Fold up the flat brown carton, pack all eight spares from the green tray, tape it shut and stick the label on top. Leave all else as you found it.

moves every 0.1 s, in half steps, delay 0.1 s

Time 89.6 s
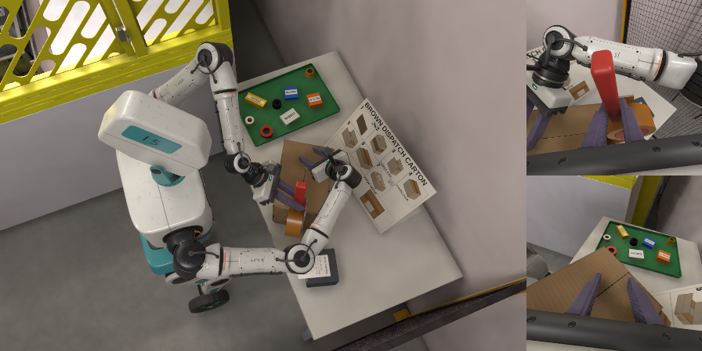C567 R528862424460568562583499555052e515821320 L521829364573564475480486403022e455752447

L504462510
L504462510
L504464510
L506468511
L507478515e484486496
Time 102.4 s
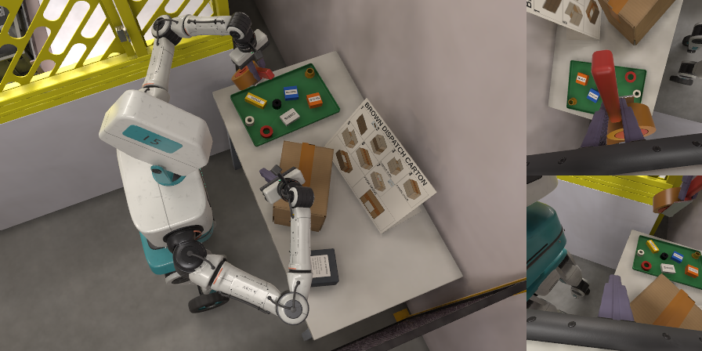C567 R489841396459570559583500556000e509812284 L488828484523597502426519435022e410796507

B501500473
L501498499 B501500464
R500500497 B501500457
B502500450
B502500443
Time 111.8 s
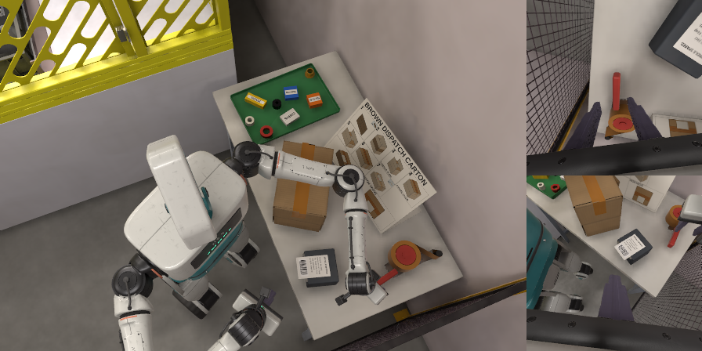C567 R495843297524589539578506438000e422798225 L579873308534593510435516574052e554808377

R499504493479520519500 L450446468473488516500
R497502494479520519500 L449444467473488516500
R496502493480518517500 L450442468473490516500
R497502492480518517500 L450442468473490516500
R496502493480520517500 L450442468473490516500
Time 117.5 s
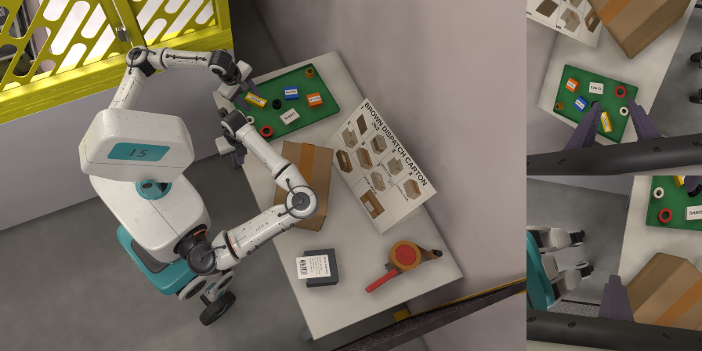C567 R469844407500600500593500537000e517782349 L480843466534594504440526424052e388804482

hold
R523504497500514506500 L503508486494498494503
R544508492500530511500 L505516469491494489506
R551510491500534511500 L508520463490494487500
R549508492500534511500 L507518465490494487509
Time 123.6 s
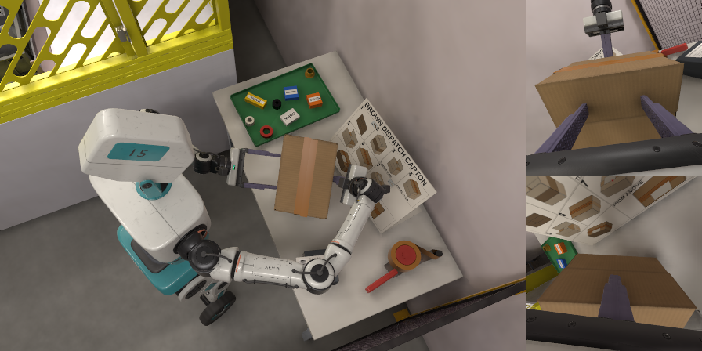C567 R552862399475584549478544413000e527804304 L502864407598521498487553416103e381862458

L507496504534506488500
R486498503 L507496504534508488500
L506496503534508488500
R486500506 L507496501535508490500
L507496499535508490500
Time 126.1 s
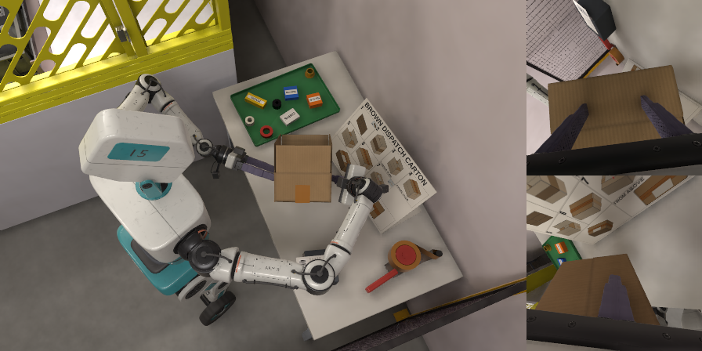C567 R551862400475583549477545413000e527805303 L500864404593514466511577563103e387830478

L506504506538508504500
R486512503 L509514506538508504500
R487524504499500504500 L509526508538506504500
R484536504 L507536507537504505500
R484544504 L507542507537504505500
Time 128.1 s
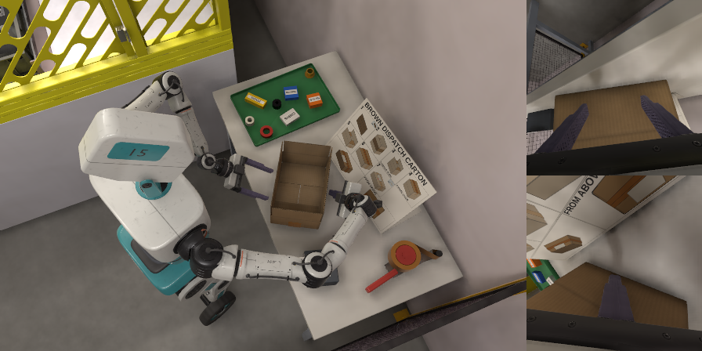C567 R554898400474583549477544413000e526820311 L494901408585550485517500599103e405825472

hold
R500494500 L486460506
R501486499 L476422510497496500503
R501482499 L480428514490484502500
R503484500 L492450517486474503495
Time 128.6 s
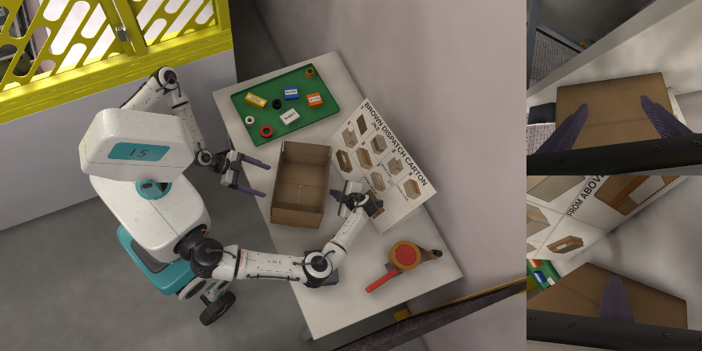C567 R555896399474583549477544413000e527818311 L491890410586550487514502599103e402818476

R503484500 L497458520483468503500
R503482500 L496458521482468502489
R500482500 L496460521482468502500
R500484500 L496460521483468503497
R501484499 L497460520482468504500
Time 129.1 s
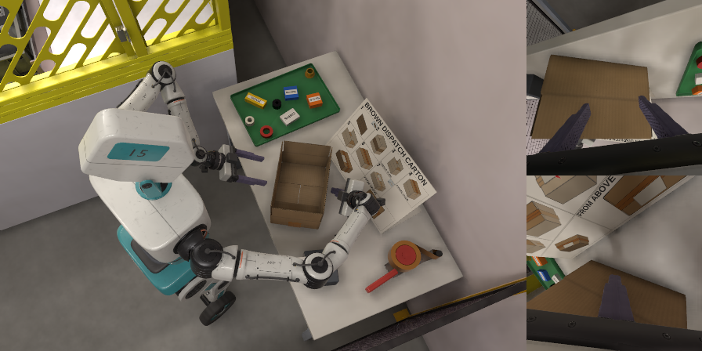C567 R555892400474583549477544413000e527816310 L489879416586552504484519597092e402816476

R501484499 L497460520483468503495e516486496
R501482501 L496460521483468503500
R501482501 L496460521482468502495
R500484500 L495460520482468502500
R500484500 L495462520483470503495
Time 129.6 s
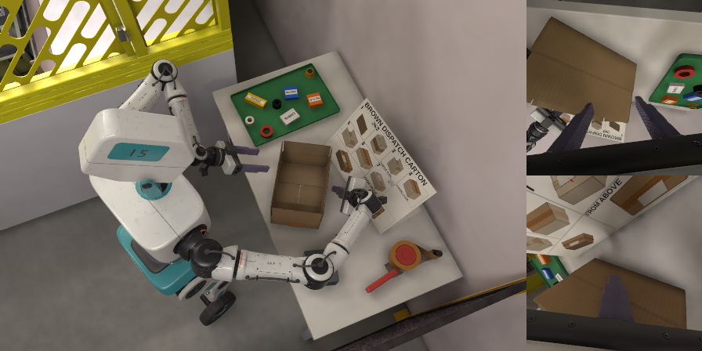C567 R555887399474583549477544413000e527815309 L488867421580556520455534583082e405814475

R500482500 L496462521483470503500
R500482500 L495462520483468503497
R503484500 L495460520483468503500
R503484500 L496460518483468503500
R500484500 L495462520483468503500
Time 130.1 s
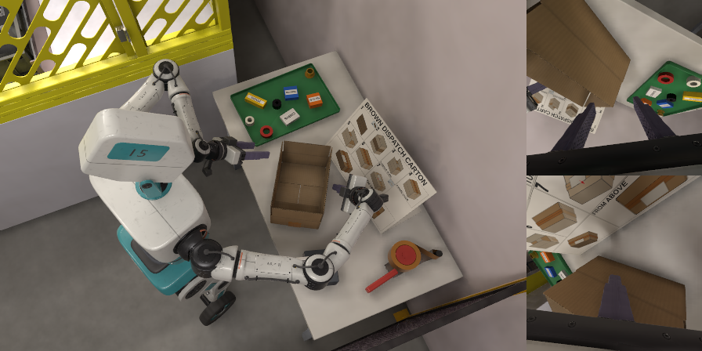C567 R556883399474583549477544413000e527813308 L487856427570563533432544559074e409810473

R500484500 L493462518483468503500
R501484499 L493460518483468503500
R501484499 L493462518482468504496e515466493
R500482500 L495462517482468504500e507442496
R500484500 L493464516484470502500e504434493
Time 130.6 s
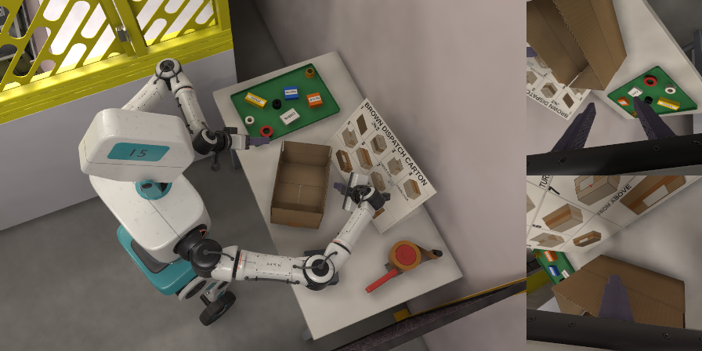C567 R556878399474583549477544413000e527811308 L485845432556572540417549527074e413802471

R500490500 L494478509490482502500e500462497
Le499486499
hold
L501500501
hold
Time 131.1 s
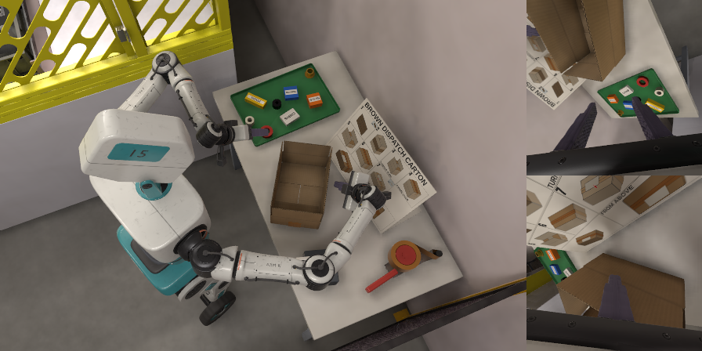C567 R556876399474583549477544413000e527811307 L484842434551575542414550515070e412797470

hold
hold
B503500496
B513500486
B527499472
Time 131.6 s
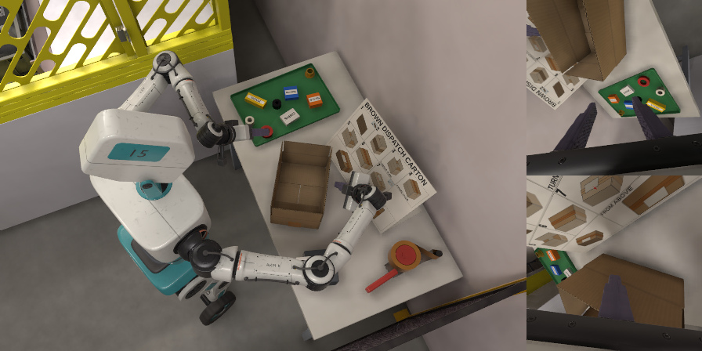C567 R558876398475583550475544414000e528811307 L486841433552575541415550516070e416797472

R506506500 B540498459
L506504500 B550498448
R503502497 B557497441
B560497438
B558497439
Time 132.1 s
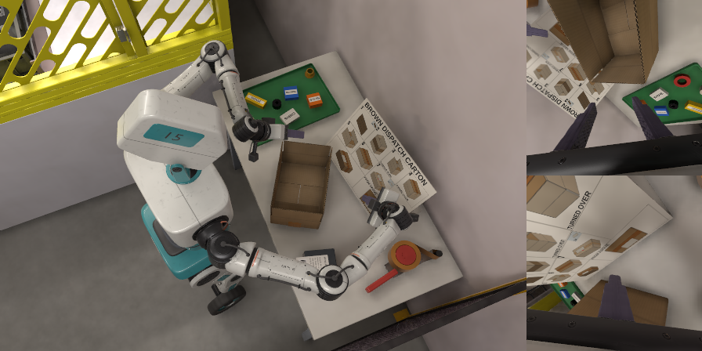C567 R587876381485583554458544421000e539811298 L524842431559575530420550533070e462797482

L501500499 B553497443
B545497452
R497498500 B535498463
L497498500 B522500476
R497498503 L496498501 B509500490
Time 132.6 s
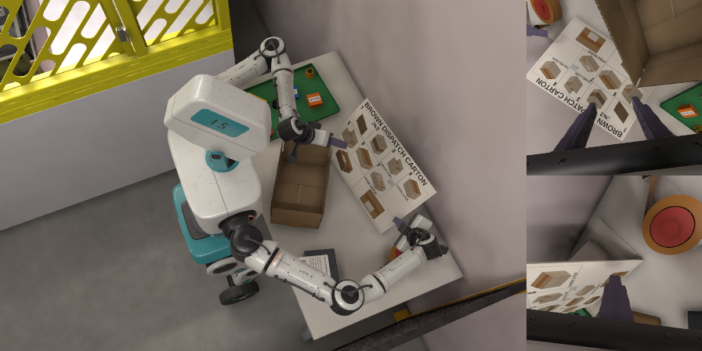C567 R608877364494583556446544429000e546811290 L554842423563576520426549546070e501797484

L494496503
hold
R500500500 L500500500
hold
hold
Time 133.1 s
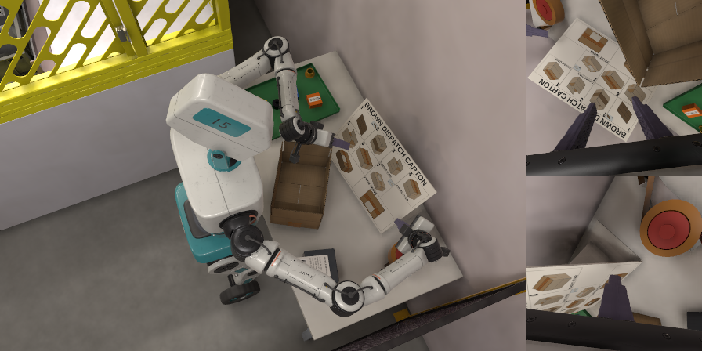C567 R607876364494583556446544429000e546811290 L554842423563575519426550546070e501797484

hold
R490500496496486496500 L498518534497492506500
R479500493490474490500 L492538568493484513504
R474498495486468489500 L491546581493482516500
R476496493486468489500 L491544578495482514500
R476498490487468490500 L491544578495482514500
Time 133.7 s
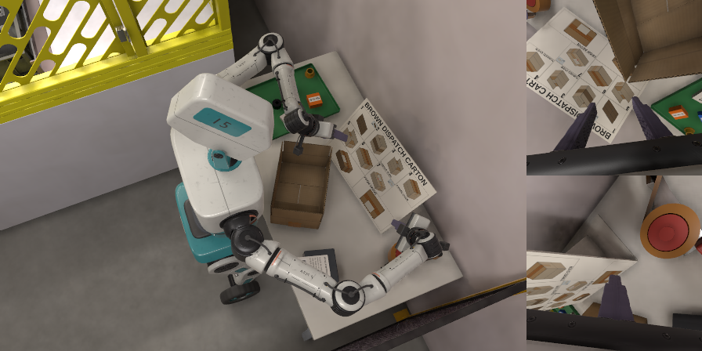C567 R603876363490587548464541416000e547809290 L552849437554581523418544535070e494802495

R476500490487470490500 L491544578493482516500
R477498492489470489500 L491544578493482516500
R476498490489468489500 L491542578495482514500
R479498490487468490500 L491542575493482513500
R477498492487470490500 L491542575493482516500
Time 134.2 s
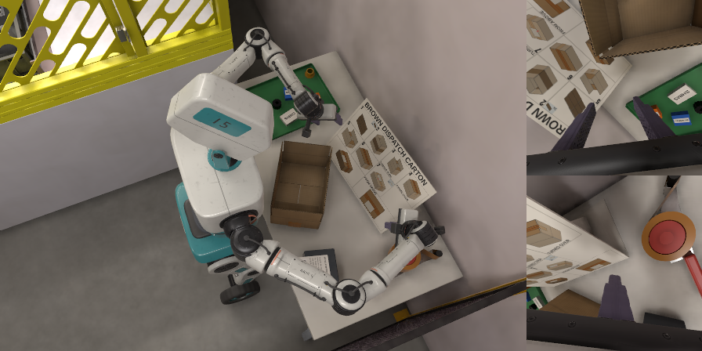C567 R597875360488593533495533406000e547806290 L550862459537589525407534518074e482808505

R477498492487470490500 L491542578493482516504
R479498490487468490500 L490542576495482514500
R480498492489468489500 L491542575495480514500e475504514
R477498492487470490500 L491542575495480514500
R479498490487470490500 L492540576495482514500
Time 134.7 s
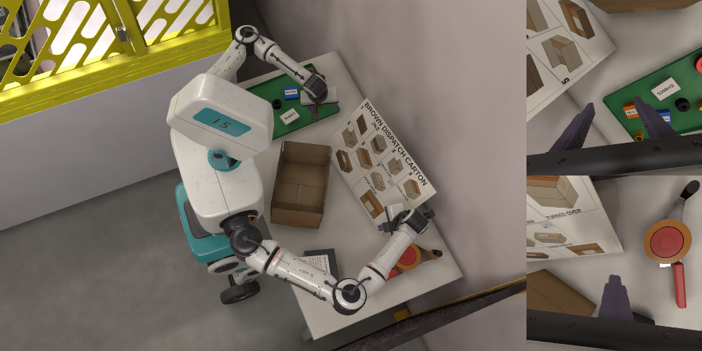C567 R590875357490598518527520406000e546804290 L547874480519595524402520498078e474811509

R480496492487468490500 L491542575493482513500
R480498492487468490500 L491542575493482513500
R480498492490470490500 L491542575495482514500
R480496492490470490500e499488499 L491540575495482514503
R482496493489472492500e499486499 L491538569495484514500
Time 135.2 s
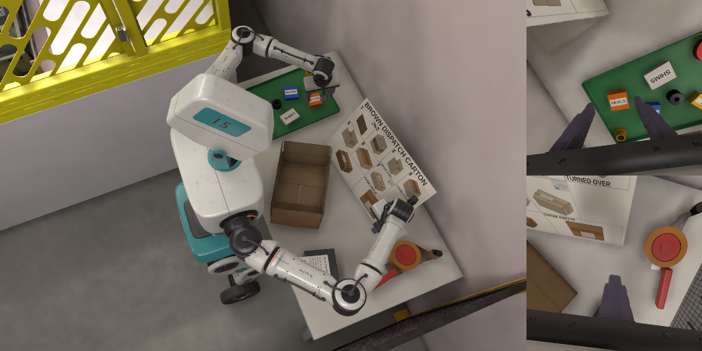C567 R585874355497600505555506417000e546801289 L545885501501598519402505480078e472815510

R489498497491482494500 L495522542
L499508513500498500500
L500500500501500499496
hold
R500500500
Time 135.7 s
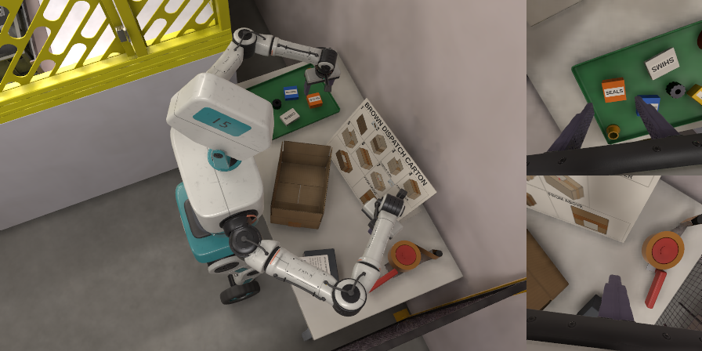C567 R583874354500600500564500423000e546800289 L543890509496599517403500475081e473816510

L500500500500500500506
hold
hold
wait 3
L499500499
hold
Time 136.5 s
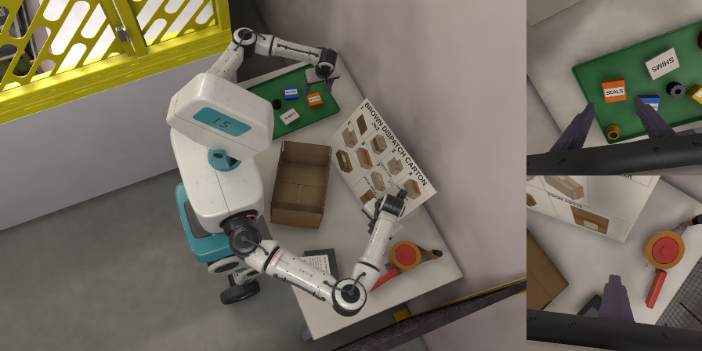C567 R583874354500600500564500423000e546800289 L543889508496599517403500475077e472816510

hold
hold
L499536499
L499570496
L499570496
L501556499
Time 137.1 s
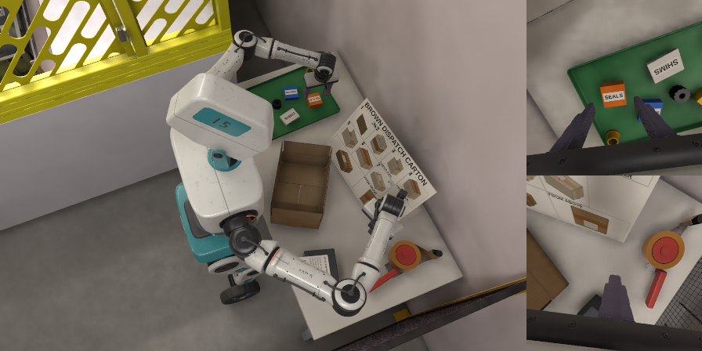C567 R583874354500600500564500423000e546800289 L543899508495599517403500475077e473820508

L501548499
L500542500
L500524500
L500508500
hold
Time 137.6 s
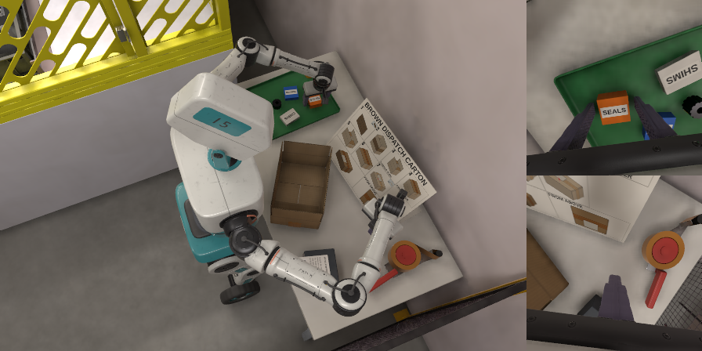C567 R583874354500600500564500423000e546800289 L543910508496598517403500475077e474824507

L500500500500500500460
L500500500500500500460
L500500500500500500460
hold
L500500500500500500460
L500500500500500500490
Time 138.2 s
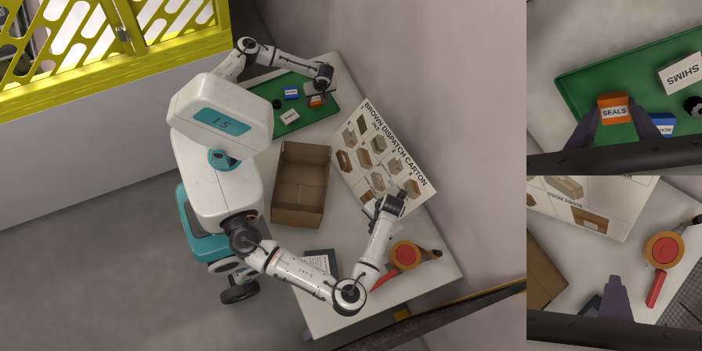C567 R583874354500600500564500423000e546800289 L543910508496598517403500475053e474824507

L500492500500498500490
L499454499500498500490
L499416493500500500500e492462514
L494408469500504500500e496458513
L489418445500508503500
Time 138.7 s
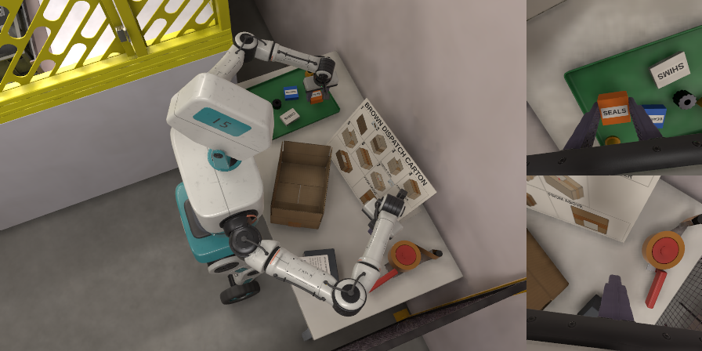C567 R583874354500600500564500423000e546801289 L543895505497598517403501475052e472818509

L488430429500510503500
L488438418499510501500
L486442414499510501500
L485442412499510501500
L485440415500510500500
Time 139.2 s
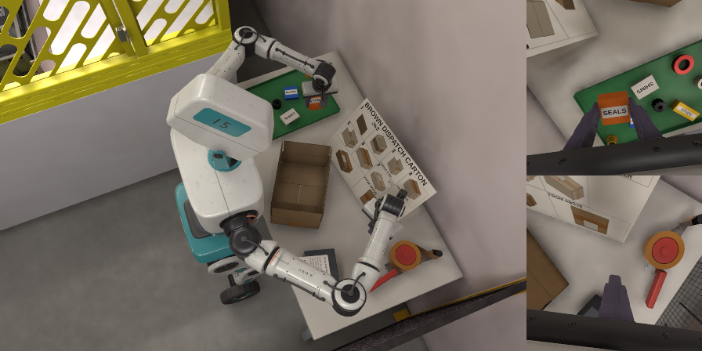C567 R583874354500600500564500423000e546801289 L539877483498598517401501485052e475812509

L486442414499510501500
L486442414499510501500e538460478
Re500498500 L486444414500510503500e538444476
L486448411499510501500e539436468
L483454408499510501500e539448466
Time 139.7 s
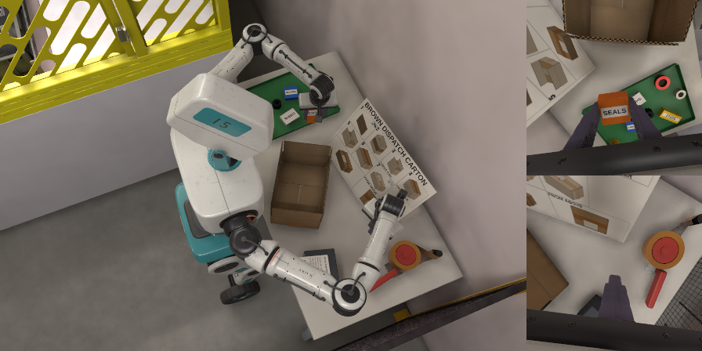C567 R583874354500600500564500423000e546800289 L535861459499598518400500495052e485800502

L482464404500510500500e542450457
L485476401500510500500e546460450
L483488400499510501500e549474441
L483496397497510500500
L483500397497510500500
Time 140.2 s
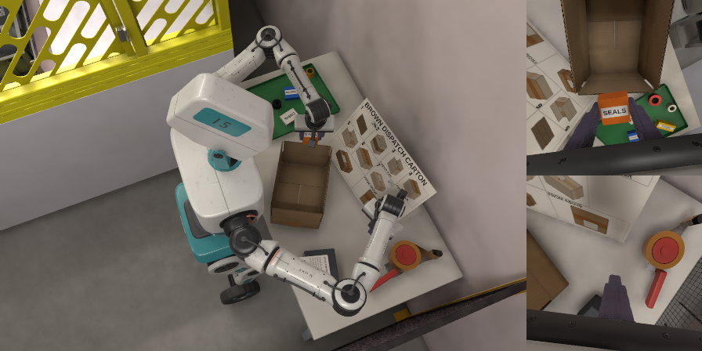C567 R583874354500600500564500423000e546800289 L530855431501598518400500504052e498791487

L483502397499510501500
L483504397500510500500
L482504398499512499500
L482502398499512499500
L483502405499510501500
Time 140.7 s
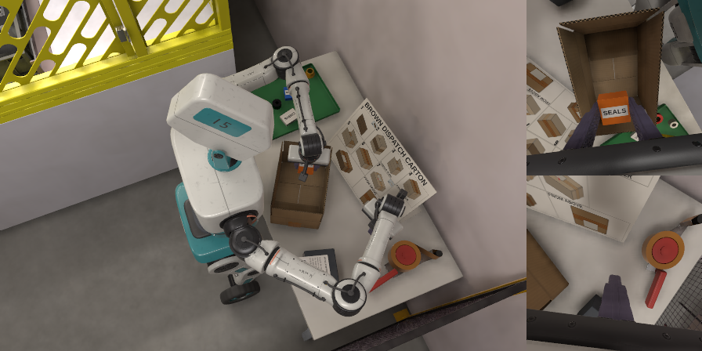C567 R583874354500600500564500423000e546800289 L525856402503598518401500515052e510790464

L491502441
hold
L500500500
L499500501499500499500
L500500500
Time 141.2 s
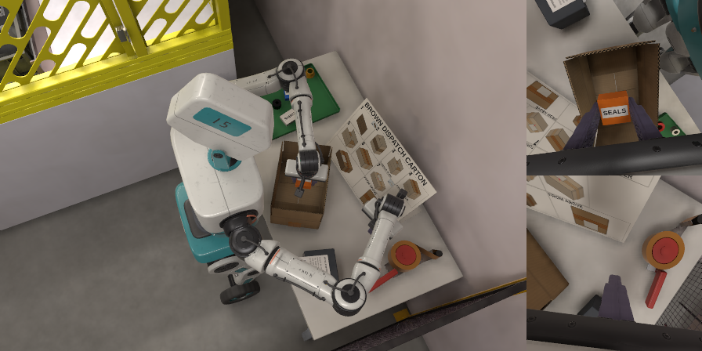C567 R583874354500600500564500423000e546800289 L524856395503598517401500517052e512791458

hold
hold
hold
L500544500e503514500
L501590501
L501606501
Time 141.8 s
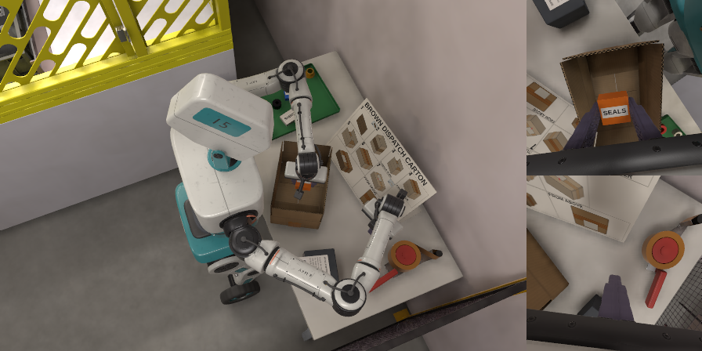C567 R583874354500600500564500423000e546800289 L524866395503598517401500517052e513795458

L500604500
L499604499
L500604500
L500604500e501550487
L500596500
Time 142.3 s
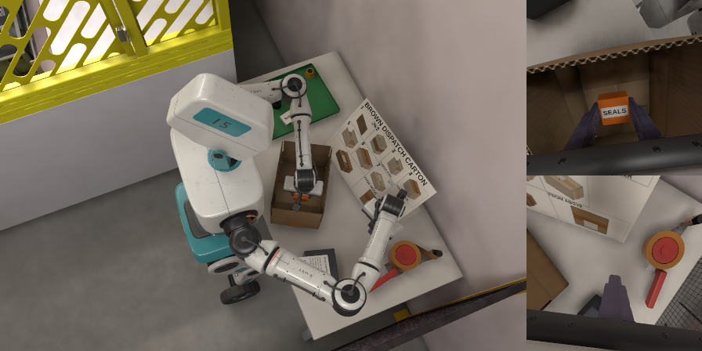C567 R583874354500600500564500423000e546800289 L524896395503598518401500517052e514810455

L500568500
L500538500
L500524500
L500520500
L500514500
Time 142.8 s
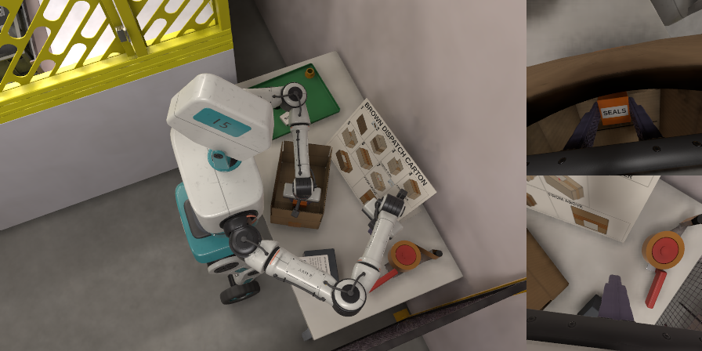C567 R583874354500600500564500423000e546800289 L524908395503598517401500517052e514817454

hold
hold
L500498500500500500514
L500498500500500500509
hold
hold
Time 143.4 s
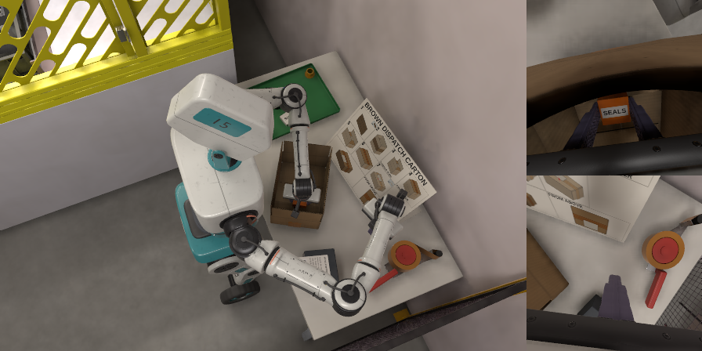C567 R583874354500600500564500423000e546800289 L524909395503598517401500517066e514818454

L500492500
L500456500
L500414500
L501396501
Re500500500 L500396500e500438508
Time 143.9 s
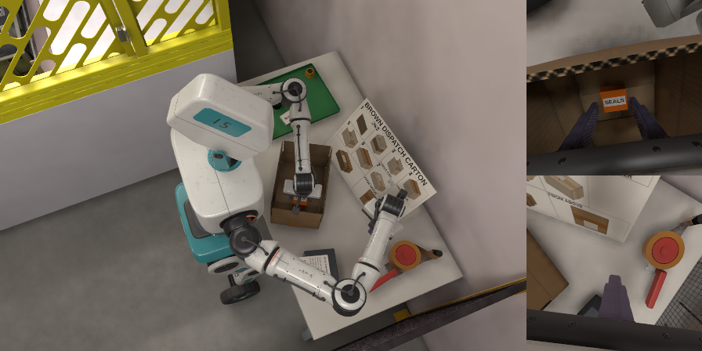C567 R583874354500600500564500423000e546800289 L524893395504599517401501517061e514809456

L500396500
L500396500
L497396503
L496400507501498501500
L489422520501490501500
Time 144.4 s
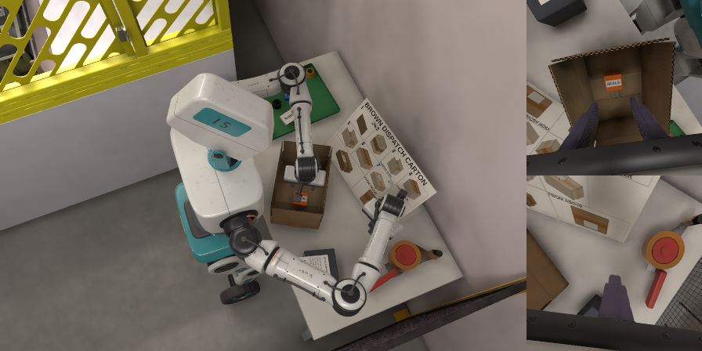C567 R583874354500600500564500423000e546801289 L524864396503599517401501517061e512794459

L481446537500478500500
L474470547499470501500e481478548
L470486554499466501500
L467494557500464500500
L467498560500462500500
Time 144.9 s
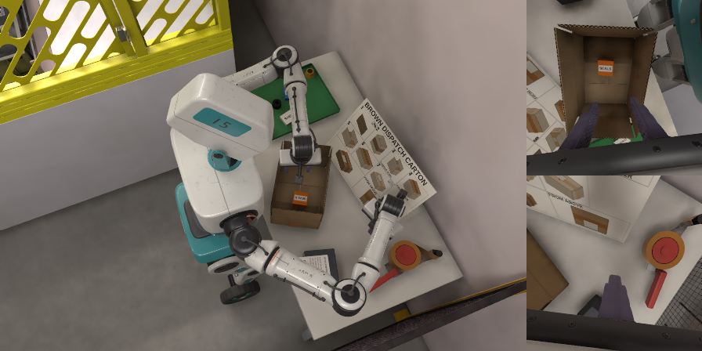C567 R583874354500600500564500423000e546801289 L517855409499599516401501489061e507789472

L465500561499462501500
L465500561499464501500
L467498560499464501500
L467498560500464500500
L467500560500464500500
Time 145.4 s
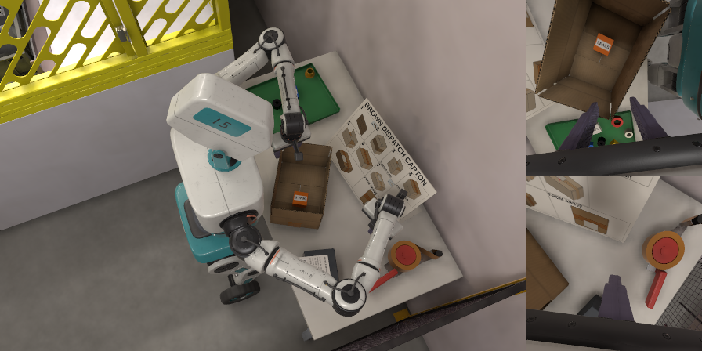C567 R583874354500600500564500423000e546801289 L507855425495599513411501454061e495790490

L467502560499464501500
L468506558499462501500e438500554
L467510557500464500503e434502553
L468514556500464500500
L470518554500464500497
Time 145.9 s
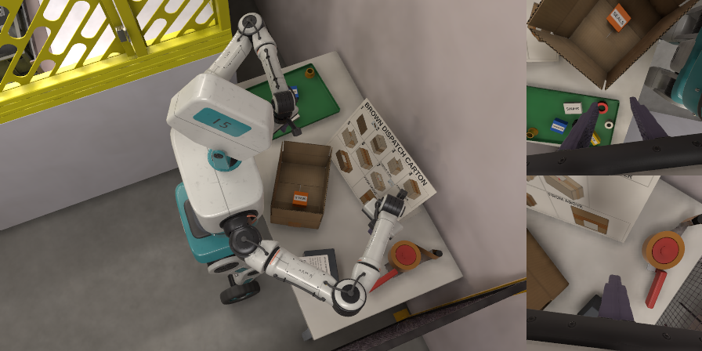C567 R583874354500600500564500423000e546801289 L498857442491599508433500426064e477792506

L471524553500464500500
L471530553501464499492
L471534550501464499500
L472538548500464497500
L472540548500462497500
